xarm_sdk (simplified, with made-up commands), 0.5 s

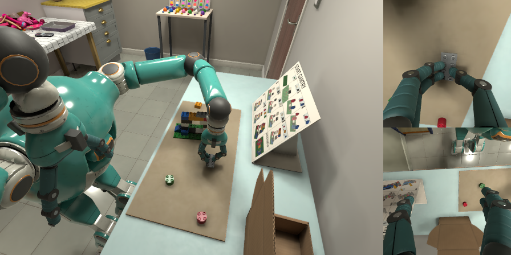R 311 -231 1117, 0 0 -100, 0 100 0, 126, tips 0 -75 146, 12 74 147, -12 74 147. L 519 116 842, -2 0 -100, 100 9 -2, 8, tips 0 12 144, 12 -13 146, -12 -13 146. Base. Camera 562 -395 1454, -17 72 -67, 97 25 2
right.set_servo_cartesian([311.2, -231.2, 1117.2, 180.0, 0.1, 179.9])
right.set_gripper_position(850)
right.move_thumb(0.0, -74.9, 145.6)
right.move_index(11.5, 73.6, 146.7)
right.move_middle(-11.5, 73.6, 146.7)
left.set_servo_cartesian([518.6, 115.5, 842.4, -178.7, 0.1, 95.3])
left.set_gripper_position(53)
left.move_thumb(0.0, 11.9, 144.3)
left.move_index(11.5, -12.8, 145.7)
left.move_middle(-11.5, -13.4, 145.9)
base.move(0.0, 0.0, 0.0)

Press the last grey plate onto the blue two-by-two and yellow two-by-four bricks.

right.set_servo_cartesian([311.0, -231.2, 1117.3, 180.0, 0.1, 179.9])
left.set_servo_cartesian([467.3, 175.6, 919.7, -178.9, 0.1, 61.8])
left.set_gripper_position(0)
left.move_thumb(0.0, 4.9, 141.3)
left.move_index(11.5, -8.7, 144.3)
left.move_middle(-11.5, -7.9, 143.9)
base.move(0.0, 0.1, 0.0)
